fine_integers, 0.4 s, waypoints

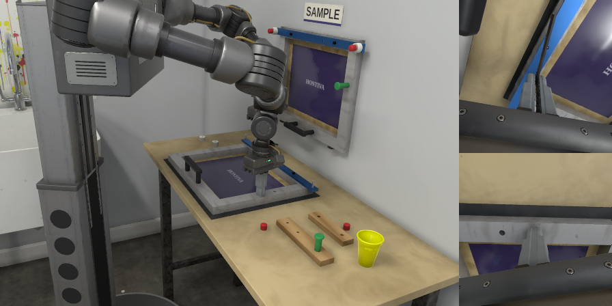R 444 21 37, 0 0 -100, -72 -69 0, 0. L 442 361 86, 0 0 -100, -72 -70 0, 4. Base. Camera 414 -1086 602, -6 93 -37, 100 7 3
44412,2060,3689,28894,-12293,25,0,44220,36150,8634,-28914,12237,-33,444,0,0,0

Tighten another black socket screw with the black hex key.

44396,2166,2477,28891,-12289,2,0,44224,37109,7416,-28922,12274,0,48,2,0,-2
